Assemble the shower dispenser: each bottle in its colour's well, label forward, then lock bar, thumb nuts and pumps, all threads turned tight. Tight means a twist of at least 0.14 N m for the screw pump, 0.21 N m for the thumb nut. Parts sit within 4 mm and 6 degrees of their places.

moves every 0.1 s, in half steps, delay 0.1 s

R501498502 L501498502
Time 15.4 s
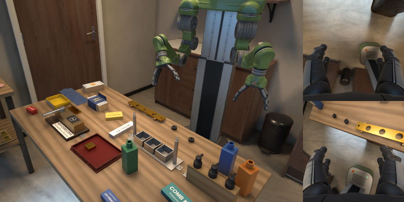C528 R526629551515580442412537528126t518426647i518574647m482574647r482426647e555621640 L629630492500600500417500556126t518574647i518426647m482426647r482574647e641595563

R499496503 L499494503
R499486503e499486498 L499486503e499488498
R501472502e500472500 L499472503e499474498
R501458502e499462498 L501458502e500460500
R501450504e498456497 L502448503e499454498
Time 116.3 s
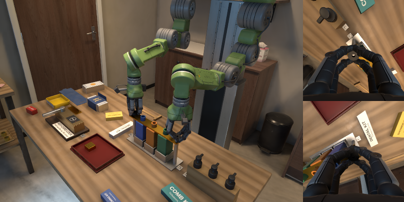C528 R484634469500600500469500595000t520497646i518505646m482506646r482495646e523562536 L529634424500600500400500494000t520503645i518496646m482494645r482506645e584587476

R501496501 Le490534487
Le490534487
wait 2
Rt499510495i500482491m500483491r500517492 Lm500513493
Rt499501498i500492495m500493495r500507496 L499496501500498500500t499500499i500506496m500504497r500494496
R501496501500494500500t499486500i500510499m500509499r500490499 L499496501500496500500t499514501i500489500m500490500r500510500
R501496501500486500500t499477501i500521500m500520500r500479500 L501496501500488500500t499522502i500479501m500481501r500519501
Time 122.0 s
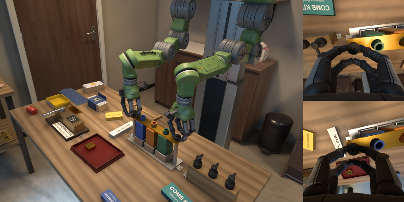C528 R480634467500600501556500417021t518482646i518519646m482505641r482495641e520579533 L533634427500600500440500580022t519519646i518481646m482495641r482505641e588563480

R501498504500520500500t500529486r500521488 L504496499499520501500t500483492i500524489m500510495r500490495
R499498507500536500500 L504498496499538501500t500486495i500520492m500505498r500495498
R499498510500562500500 L504498493500562500500t500489496i500516494m500502500r500498499
R499498513500584500500 L506496489500584500500
R502498516500594500500 L503498486500596500500
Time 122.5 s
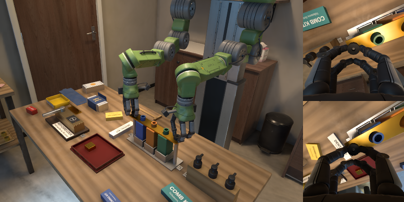C528 R480634469500600500522500402021t518482647i518519646m482505641r482495641e520578534 L533634425501600500473500596023t519519646i518480646m482494642r482506642e588564480

R503498517500596500500 L500498486500598500500t500486495i500518493m500505498r500495498
R504498515500596500500 L497498486500598500500t500484494i500522491m500509496r500492496
R509498514500596500500 L496498487499598501500t500481492i500525489m500512494r500488494
R510498513500596500500 L491496489499598501500t499478490i500528486m500515491r500485491
R511498511500596500500 L490498490500596500500t499476489i500531484m500517490r500482490
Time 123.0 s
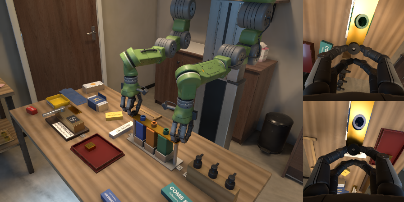C528 R481634473500600500431500428021t518482646i518519646m482505641r482495641e522574538 L532634421500600500567500574022t519519646i518481646m482495642r482506642e586568477

R513498510500596500500 L487498493500596500500t499473487i500535481m500520487r500479487
R513498507500596500500 L487496496500598500500i500534482m500520488
R516498504500596500500 L486496497501598501500
R516498501500596500500 L486496500501598501500t500474487r500480488
R514498500500596500500 L486496503499596501500
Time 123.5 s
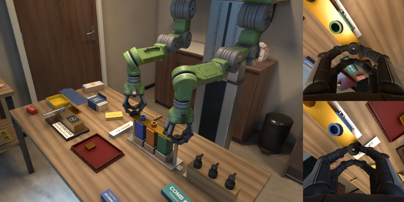C528 R484634474500600500400500499022t517482647i518519646m482505641r482495641e524571540 L529634420500600501600500501021t518519646i518481646m482495641r482505641e584570474

R514498497500596500500 L486496506499596501500
R513498496499598501500 L487496507500598500500
R511498494499594501500 L487496510500594500500t500477489i500531484m500516490r500483490
R510498496500576500500i499461478 L493496510500574500500t499476489i500533483m500518489r500481489
R503498494500554500500 L497496509500550500500t499475488i500535481m500520488r500480488
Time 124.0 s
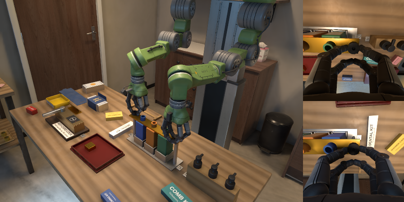C528 R488634473500600500433500574021t516482646i518519646m482505641r482495641e526567540 L526634421500600500565500424021t520518646i518481646m482495641r482505641e582573474

R496498493500528500500 L499498504500526500500
hold
R493498499499504501500
R493498499 L499498501501502499500
Re497534497 Le497550494
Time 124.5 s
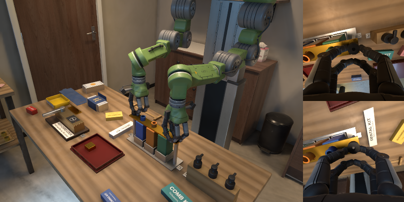C528 R489634472500600500447500585020t515483646i518519646m482505641r482495641e526565540 L525634422500600500553500415021t520518646i518481646m482495641r482505641e582574475

Le499550496
hold
Le500552497
Le500552497
Le500552497
hold
L499496501i501535481
Li501535481
Li501535481
Li502535481
Li502535481
R499500501500500500500 Li502535481
Li502535481
Li502535481
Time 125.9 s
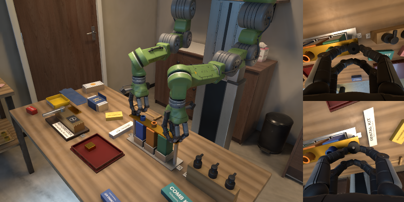C528 R489634472500600500447500585020t515483646i518519646m482505641r482495641e526570540 L525634422500600500553500415021t520518646i518481646m482495641r482505641e581574474

Li502535481
R500500503500500500500 Li502535481
Li502535481
Rm500479487 Lm500519488
Rm500480487r500520488 Lm500518488r500481488
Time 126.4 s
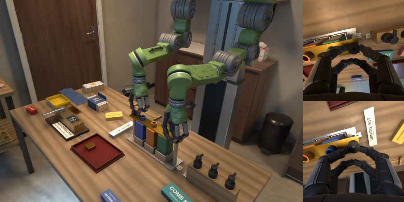C528 R489634473500600500446500584019t516484646i518519646m482505641r482495641e526570541 L525634422500600500553500415021t520519646i518481646m482495641r482505641e582574474

R500498503500500500500
Rm500481487r500519487 Lm500517488r500482488
Lr500483488
Rm500482488r500518488 Lm500516488
Rt502522490i500468484m500487491r500513491 Lt499479491i500529486m500512492r500488492
Rt501509497i500487496m500498497r500502497 Lt499492497i500512496m500502498r500498498
Rt500499500i500500501m500505500r500495500 Lt500501500i500500501m500495501r500505501
Rt500499500i500501500m500506501r500494501 Lt500501500i500499500m500494501r500506501
R499500501t500499499i500501499m500506501r500494501 Lt500501500i500499500m500494501r500506501
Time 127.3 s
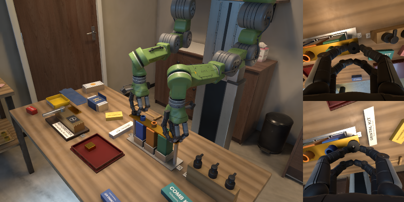C528 R490634473500600500446500584023t516482647i518520647m482508640r482492640e526570541 L525634422500600500552500415025t520521646i518480647m482492640r482508640e582574474

Rt500499499i500502499m500504501r500496501 L500500503t500501500i500498499
Rt500496500i500504500m500506502r500494502 Lt500504500i500495500m500494502r500506502
Rt501492500i500508500m500511504r500489504 Lt499506500i500494500m500489504r500511504
Rt502492500i500505500m500512504r500488504 Li500497500m500488504r500512504
Rt502493500i500501500m500510504r500490504 Lt499501500i500499500m500491503r500510503
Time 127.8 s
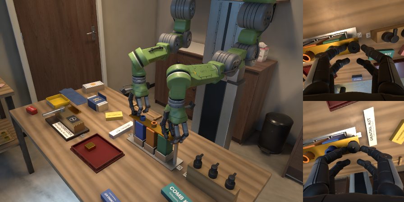C528 R489634473500600500446500584035t517475646i518526647m482519643r482481643e526570541 L525634422500600500552500414036t520526647i518474646m482481643r482519643e581574474

Rt501499500 Lm500495502r500506502
Rt500502500
Lm500498501
Lm500499501
hold
Lm500501500
Lm500501500
hold
hold
L503498503
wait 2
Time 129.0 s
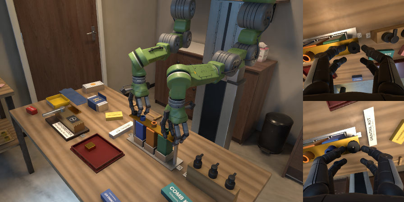C528 R489634473500600500446500584036t518474646i518526647m482526646r482474646e526570541 L525634422500600500552500414036t519526647i518474646m482474647r482526646e582574474

R496498499 L503500503
R490498496499496501500
R490498502499464501500
R492498509500428500500 L501498501
R492498511500412500500
R490498510500416500500
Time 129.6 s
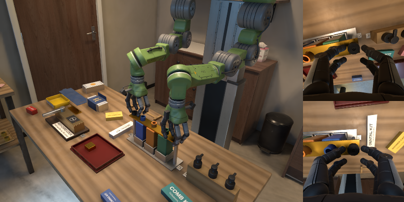C528 R487634473500600500426500567036t518474646i518526647m482526646r482474646e525571540 L525634422500600500552500414036t519526647i518474646m482474647r482526646e582574475

R493500507500448500500
hold
hold
R501498501500500500500
hold
Rt500502500i500497500m500498500r500502500
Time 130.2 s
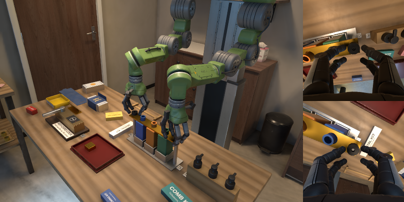C528 R485634474500600500405500532036t518474646i518526647m482526646r482474646e525572541 L525634422500600500552500414036t519526647i518474646m482474647r482526646e582574475

Rt500508500i500492500m500492500r500508500
Rt500512500i500488500m500488500r500511500
R501498501500502500500t500512500i500488500m500488500r500511500
Rt500504498i500494498m500495498r500505498
Rt501514493i500479490m500484492r500516492
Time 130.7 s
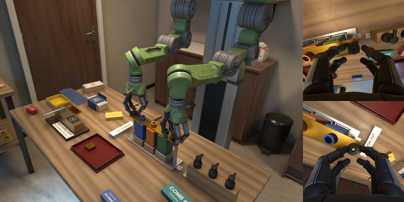C528 R486634474500600500406500533024t518480648i518520648m482515647r482485646e525572541 L525634422500600500552500414036t519526647i518474646m482474647r482526646e582574475

Rt501523487i500466480m500474484r500527484
Rt500526487i500463479m500473484r500527484
R503498503499502501500t500528486i500462479m500478487r500522487
R503498503499504501500r500521488
R503498503500508500500
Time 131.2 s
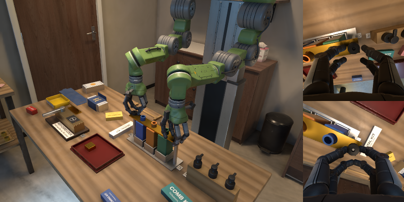C528 R486634474500600500406500534021t518481646i518518646m482505641r482495640e525572541 L525634422500600500552500414036t519526647i518474646m482474647r482526646e582574475

R504498501500520500500
R507498498500538500500
R510498496500564500500
R511498494500582500500e500492494
R510498496500574500500
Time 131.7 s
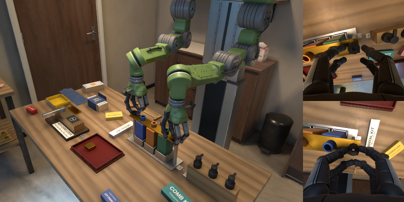C528 R487634473500600500424500565022t516481646i518519646m482505641r482495641e525571540 L525634422500600500552500414036t519526647i518474646m482474647r482526646e582574475

R507498496500552500500
R501498496499528501500
hold
hold
R499500501500500500500
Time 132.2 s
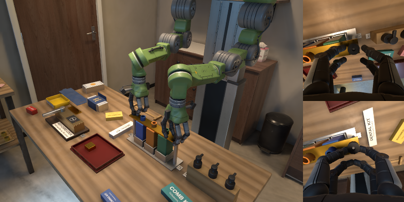C528 R489634472500600500448499585020t516482646i518519646m482505641r482495641e526570540 L526634422500600500552500414036t519526647i518474646m482474647r482526646e582574474

hold
R497500500t502526487i499462478
Rt502526488i499462479
Rt502522490i499467483m500481490r500519490
Rt501510497i499485495m500492497r500508497
Rt500499500i500500501m500501500r500499500
Ri500501500m500502500r500498500
Rt500499499i500501499m500502499r500498499
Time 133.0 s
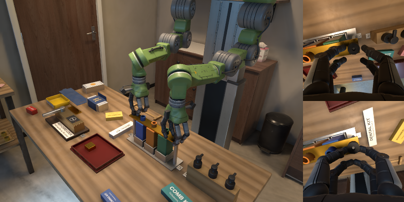C528 R489634472500600501448499585022t517481646i518519647m482506642r482494642e526569540 L525634422500600500552500414036t519526647i518474646m482474647r482526646e582574474

Rt500499499i500501499m500502499r500498499
Rt500496500i500503500m500505501r500495501
Rt501493500i500505500m500513503r500487503
Rt502492501i500505500m500514504r500486504
Rt502493501i500503500m500512504r500488504
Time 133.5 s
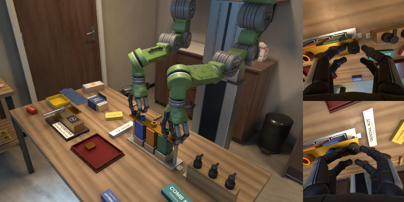C528 R488634472500600500448499585031t517476646i518524647m482512643r482487642e526570540 L525634422500600500552500414036t519526647i518474646m482474647r482526646e582574474

Rt502495501i500501500m500507502
Rm500504501r500496501
hold
Rt500499501
hold
Rt500500501
Rm500501500
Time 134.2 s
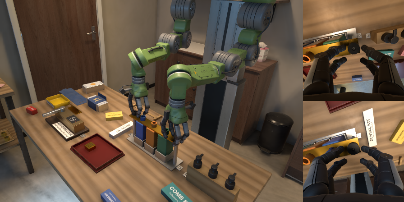C528 R488634472500600500448500585040t519471647i518526646m482525646r482474646e526569540 L525634422500600500552500414036t519526647i518474646m482474647r482526646e582574474

L501498501t500502500i500498500m500498500r500502500
R499486501500502500500t499500500 L501482501
R494464500t499501500 L501462501
R482442504497502503500t499503499 L508446494499482501500
R466432515493502507500 L520442483499458501500
R442442530489500514500 L529462476500436500500
R417460542485500521500t500501500 L538490470501422499500
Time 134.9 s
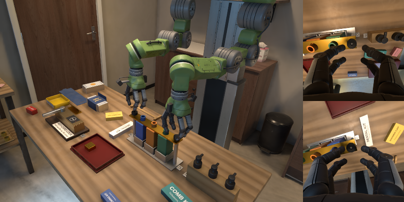C528 R482622473496600496449501586038t518473646i518526646m482526646r482474646e525565543 L528623419499600500568500427040t519528647i518472646m482472647r482528646e583568473

R403474548482500524500 L539506466501416499500
R400478548481500526500 L538508464500414500500
R402480549481500526500 L538508467499416499500
R402480549482500527500 L541508467499416499500
R407482546485500524500 L539506466499416501500
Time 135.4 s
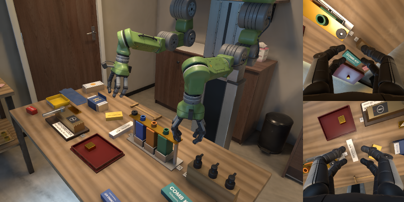C528 R458615484477595481449505586037t518474646i518526646m482526646r482474646e524570553 L537624410500600500599500489040t519528647i518472646m482472647r482528646e586565470

R417484542486500520500 L539506466499414501500
R435486532490502513500 L539508466499414499500
R452490523496502507500 L539508466499416499500
R473494513 L539508466500416500500
L541508467500416500500
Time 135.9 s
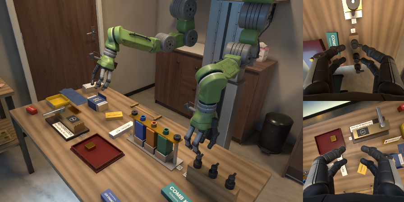C528 R437611494463589472448506585037t518474646i518526646m482526646r482474646e521573557 L547626400500600500577500564040t519528647i518472646m482472647r482528646e589562466

L539506466500416500500
L541508467500416500500
L541508467499416499500
L539508466497416500500
L541506464497418500500
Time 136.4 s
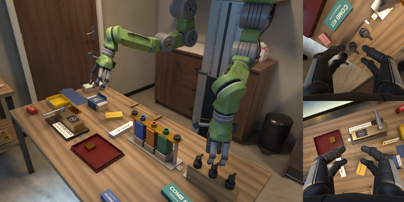C528 R436611494463588472448506585037t518474646i518526646m482526646r482474646e520573557 L558629391501600501508499600040t519528647i518472646m482472647r482528646e592560459

L545508463500426500500
L542508463500448500500
L538506467499470499500
L524502481
L510500496
